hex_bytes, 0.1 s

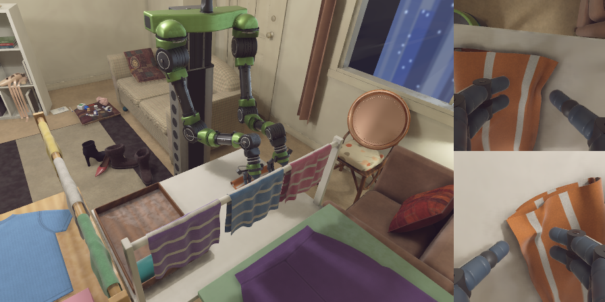R 161 955 1013, -2 100 7, -38 -7 92, 44, tips 0 -31 145, 12 30 147, -12 30 147. L 298 956 1111, -4 100 6, 60 7 -80, 44, tips 0 31 145, 12 -30 147, -12 -30 147. Base. Camera 1004, 3 59 80, 100 -5 0

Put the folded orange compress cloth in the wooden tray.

81C85C7DF8178017D09C38008008008008008008008008007FC79A7DC7F17FD8009CE800800800800800800800800800800800800
